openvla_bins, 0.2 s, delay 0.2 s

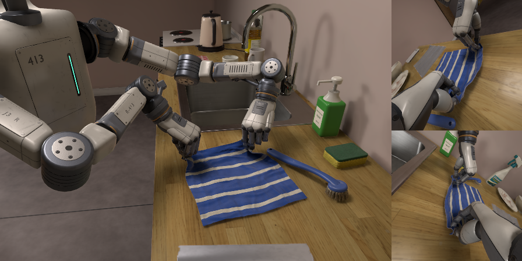R -24 70 769, 2 85 53, 98 9 -17, 0, tips 12 44 121, 22 50 124, 6 45 62, -10 43 56, -22 42 51. L 156 45 801, 2 85 52, 48 -47 74, 0, tips 8 -47 120, 21 -49 124, 7 -45 63, -10 -43 56, -22 -42 51. Camera 484, -3 -86 -51

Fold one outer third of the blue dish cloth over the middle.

133 121 106 148 138 144 1 128 128 128 128 128 127 128 128 128 128 128 128 128 128 128 130 119 109 136 114 121 0 128 128 128 128 128 128 128 128 128 128 128 128 128 128 128
